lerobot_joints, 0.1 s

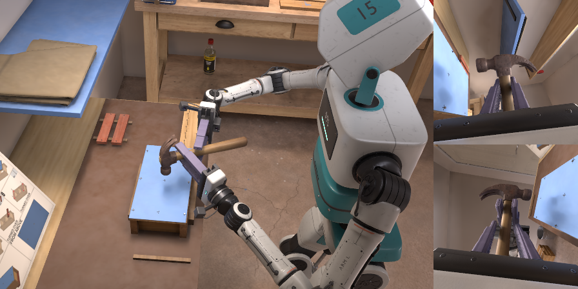R joints 42 43 -50 98 -40 42 10, 489 -4 1052, 13 99 0, 0 0 -100, 46. L joints 23 33 -45 111 112 3 21, 541 -7 1057, 66 -71 22, -10 21 97, 23. Torso joints 370. Base. Camera 469 995 1974, -2 -75 -66, -100 -2 6
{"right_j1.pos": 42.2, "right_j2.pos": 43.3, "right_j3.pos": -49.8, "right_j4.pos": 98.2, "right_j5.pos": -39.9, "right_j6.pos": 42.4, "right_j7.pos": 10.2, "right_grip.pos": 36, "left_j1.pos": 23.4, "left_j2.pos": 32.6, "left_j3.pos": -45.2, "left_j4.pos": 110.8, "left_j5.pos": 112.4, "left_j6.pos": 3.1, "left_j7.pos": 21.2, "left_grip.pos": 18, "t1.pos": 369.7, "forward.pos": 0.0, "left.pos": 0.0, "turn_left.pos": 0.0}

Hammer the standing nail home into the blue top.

{"right_j1.pos": 42.2, "right_j2.pos": 43.4, "right_j3.pos": -49.8, "right_j4.pos": 98.3, "right_j5.pos": -39.8, "right_j6.pos": 42.4, "right_j7.pos": 10.3, "right_grip.pos": 4, "left_j1.pos": 23.4, "left_j2.pos": 32.6, "left_j3.pos": -45.1, "left_j4.pos": 110.9, "left_j5.pos": 112.2, "left_j6.pos": 3.0, "left_j7.pos": 21.1, "left_grip.pos": 0, "t1.pos": 369.9, "forward.pos": 0.1, "left.pos": 0.0, "turn_left.pos": 0.0}
